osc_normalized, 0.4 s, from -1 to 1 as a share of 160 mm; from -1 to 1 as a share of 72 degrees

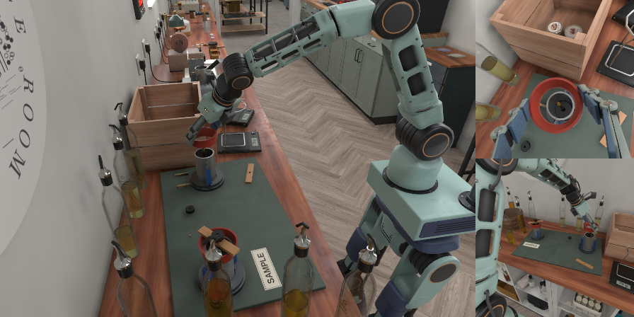R 623 -191 197, 35 -46 -82, -79 -61 0, 85. Base. Camera 629 699 691, -10 -83 -56, -99 15 -3

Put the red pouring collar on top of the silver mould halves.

[0.007, -0.022, -0.010, -0.002, 0.000, -0.003, -0.09, 0.000, 0.000, 0.000]
